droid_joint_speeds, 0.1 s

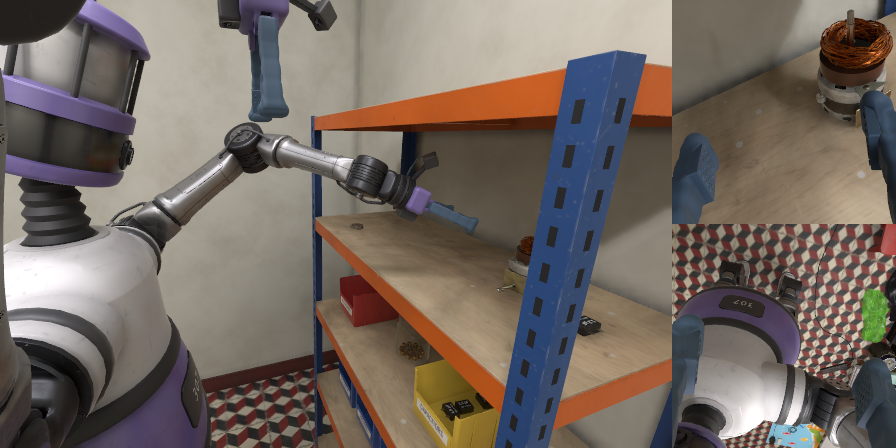R joints 164 13 -110 70 -22 115 -121, 297 -80 317, 0 0 -100, 0 -100 0, 100. L joints 129 14 -121 83 -116 37 -103, 693 24 129, 88 -27 -39, -29 -96 0, 96. Torso joints 273. Camera 244 -479 286, 33 91 -27, 94 -34 1

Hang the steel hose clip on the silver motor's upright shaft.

[0.00, 0.00, 0.00, 0.00, 0.00, 0.00, 0.00, 0.00, 0.21, 0.56, -0.12, 0.61, -0.12, 0.22, 0.12, 0.04, 0.000]
